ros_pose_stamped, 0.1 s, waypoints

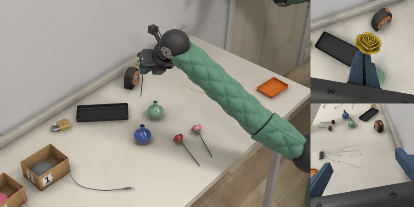R 680 -181 279, 60 64 -48, 77 -62 12, 110. L 992 218 179, 45 -46 -76, -88 -37 -29, 2. Camera 933 1573 1140, 1 -78 -63, -100 -1 -1
right_pose: {position: {x: 0.6797, y: -0.1813, z: 0.2790}, orientation: {x: -0.762, y: -0.399, z: -0.480, w: 0.171}}
right_gripper: {position: 0.1100}
left_pose: {position: {x: 0.9924, y: 0.2177, z: 0.1788}, orientation: {x: 0.756, y: -0.557, z: 0.340, w: 0.056}}
left_gripper: {position: 0.0018}

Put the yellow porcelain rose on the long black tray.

right_pose: {position: {x: 0.6797, y: -0.1803, z: 0.2786}, orientation: {x: -0.762, y: -0.400, z: -0.481, w: 0.171}}
left_pose: {position: {x: 1.0023, y: 0.2182, z: 0.1789}, orientation: {x: 0.717, y: -0.620, z: 0.318, w: 0.033}}
left_gripper: {position: 0.0037}
